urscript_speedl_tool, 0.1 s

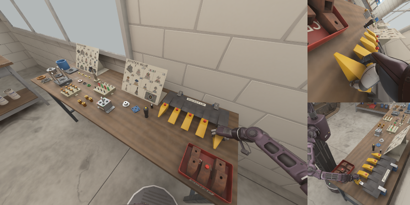R 390 599 290, 13 97 18, -82 1 58, 37, tips 13 14 104, 21 63 105, 7 64 105, -9 36 47, -18 35 43. Base. Camera 650, 0 71 70, 100 0 0

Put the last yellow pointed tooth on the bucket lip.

speedl(in_tool([-0.012, -0.001, 0.003, -0.07, -0.25, -0.22]), a=5)
rq_move(185)
set_thumb([0.000, 0.000, 0.000])
set_index([0.000, 0.000, 0.000])
set_middle([0.000, 0.000, 0.000])
set_ring([0.000, 0.000, 0.000])
set_little([0.000, 0.000, 0.000])
set_base([0.000, 0.000, 0.00])
